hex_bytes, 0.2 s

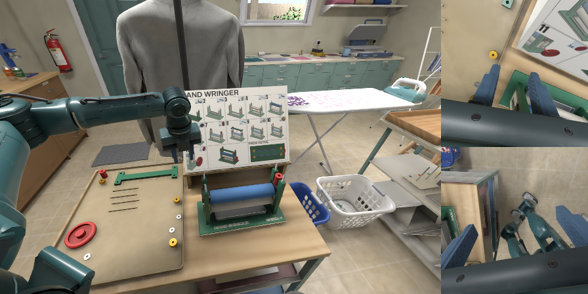R 391 223 90, 0 100 0, 42 0 -91, 110. L -122 373 446, -6 98 17, 93 0 36, 40. Base. Head 21 36. Camera 578, 0 59 80, 100 0 0

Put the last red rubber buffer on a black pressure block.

8008008008008008000009465B392682B84C73CA32800800800800800
